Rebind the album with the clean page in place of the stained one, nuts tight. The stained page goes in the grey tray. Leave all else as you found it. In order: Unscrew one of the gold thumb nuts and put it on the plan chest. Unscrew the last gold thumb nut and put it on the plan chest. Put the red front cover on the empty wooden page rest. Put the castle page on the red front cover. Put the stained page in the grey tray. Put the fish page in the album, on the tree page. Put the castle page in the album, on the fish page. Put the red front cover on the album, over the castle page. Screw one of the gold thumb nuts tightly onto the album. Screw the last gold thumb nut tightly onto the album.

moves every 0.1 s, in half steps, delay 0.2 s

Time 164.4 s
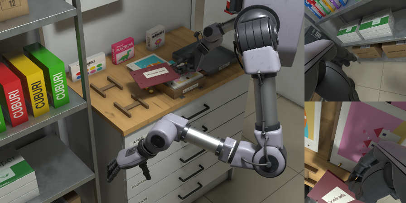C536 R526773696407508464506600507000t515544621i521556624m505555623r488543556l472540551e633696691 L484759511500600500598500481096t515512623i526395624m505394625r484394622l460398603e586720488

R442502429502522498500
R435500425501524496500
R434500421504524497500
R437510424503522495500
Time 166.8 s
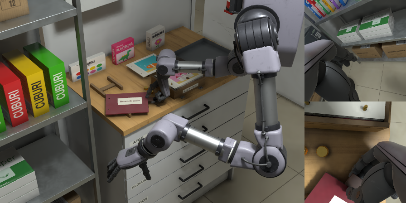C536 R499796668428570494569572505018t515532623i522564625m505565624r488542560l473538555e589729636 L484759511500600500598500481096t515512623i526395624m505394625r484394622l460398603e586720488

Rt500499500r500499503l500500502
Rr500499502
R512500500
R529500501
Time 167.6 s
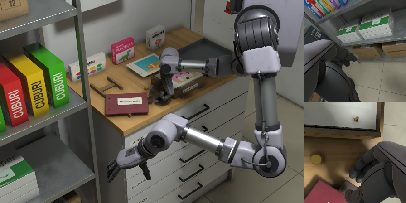C536 R506791669429570494570571505022t515528624i522565625m505566625r489540566l473538559e595729636 L484759511500600500598500481096t515512623i526395624m505394625r484394622l460398603e586720488

R535436534497490505500
R556468559496484509500
R570490572494480513500
R573496576495478515500
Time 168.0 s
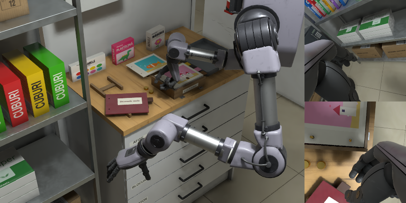C536 R514778676427568489567574509022t515528624i522565625m505566625r489540566l473538559e607727648 L484759511500600500598500481096t515512623i526395624m505394625r484394622l460398603e586720488

R573496576495476515500
R573496578492476514500
R573498576492478514500
R573498576495478515500
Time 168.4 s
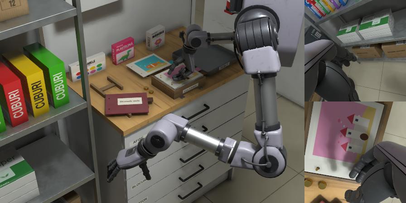C536 R528777689424560475558580516022t515528624i522565625m505566625r489540566l473538559e625715672 L484759511500600500598500481096t515512623i526395624m505394625r484394622l460398603e586720488

R573498576494478513500
R573498578494478513500
R566496573494480513500
R556498563496482511500
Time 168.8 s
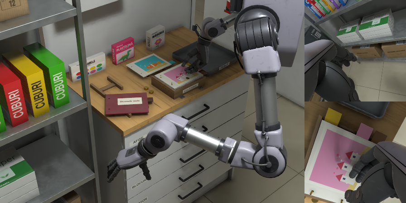C536 R543776705424551460547586520022t515528624i522565625m505566625r489540566l473538559e633684700 L484759511500600500598500481096t515512623i526395624m505394625r484394622l460398603e586720488

R552498560496484509500
R556498561496482509500
R558496562496480511500
R545496545496484511500
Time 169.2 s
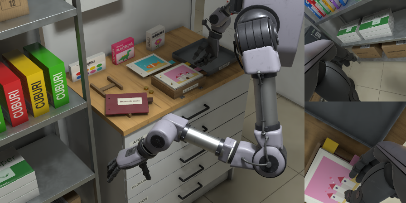C536 R556776719426543449536590523022t515528624i522565625m505566625r489540566l473538559e625665712 L484759511500600500598500481096t515512623i526395624m505394625r484394622l460398603e586720488

R520498519
hold
hold
R500504498
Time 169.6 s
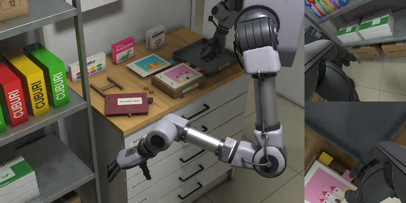C536 R564775726428538441529593524022t515528624i522565625m505566625r489540566l473538559e624666712 L484759511500600500598500481096t515512623i526395624m505394625r484394622l460398603e586720488

R499524496505500493500
R497544492510500486500
R492544489515500481500
R488532492520500476500
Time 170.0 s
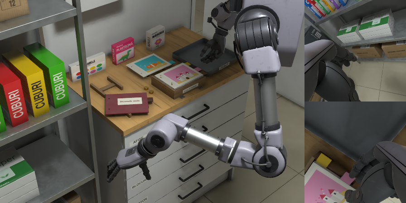C536 R564780726431543442534590527022t515528624i522565625m505566625r489540566l473538559e626672709 L484759511500600500598500481096t515512623i526395624m505394625r484394622l460398603e586720488

R486522492522500476500
R486520490522502476500
R486520488519502480500
R481516485516500485500
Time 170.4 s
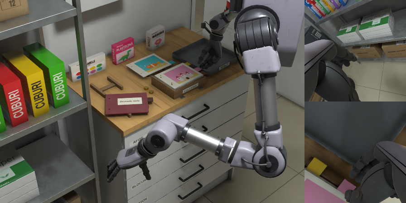C536 R562787724440563450549578540022t515528624i522565625m505566625r489540566l473538559e630680704 L484759511500600500598500481096t515512623i526395624m505394625r484394622l460398603e586720488

R479508484510500490500
R479502484504500497500t500502500i500499500m500498500
R488496492495500505500t500503500
R500492500490500512500t501513496i499494498m500494497r500501498l500500499
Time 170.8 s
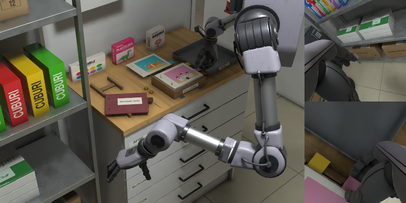C536 R558789721445571455555571545022t515528624i522565625m505565625r489540566l473538559e630689698 L484759511500600500598500481096t515512623i526395624m505394625r484394622l460398603e586720488

R507492505488500514500t500502500i500497500m500498500r500501500l500500501
R507496505487500517500t500503500i500498500m500498500l500500501
R505498503484500521500t502516494i499492498m500492497r500500499l500500498
R505498505482500524500t505534483i499483493m500483491r500500497
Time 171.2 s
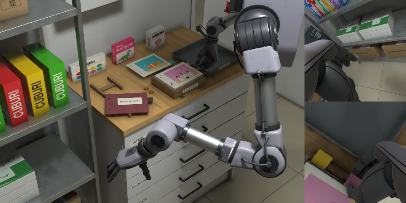C536 R558787721439561450547580539012t515534623i522562625m505562625r489541565l473538560e630684702 L484759511500600500598500481096t515512623i526395624m505394625r484394622l460398603e586720488

R505496505480500526500t504528485i499485494m500485493
R505496505482498526500t502516493i499490497m500490496r500500497l500500498
R505498505482498526500t501508497i500494498m500494498r500500497l500500498
R505500503481498528500l500500498
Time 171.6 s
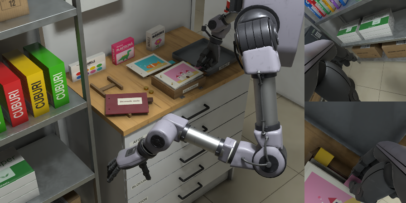C536 R558786721429541443530591527000t515544621i521556624m505556623r489541562l473538557e628683703 L484759511500600500598500481096t515512623i526395624m505394625r484394622l460398603e586720488

R503498504481498528500t504524487i499488495m500488494r500501497l500500498
R502498502482498526500t506536475i498481490m500482489l500500498
R502498502491498516500m500482489r500501497l500501498
R502500500497498507500t507537475i498478490m500480489l500501498
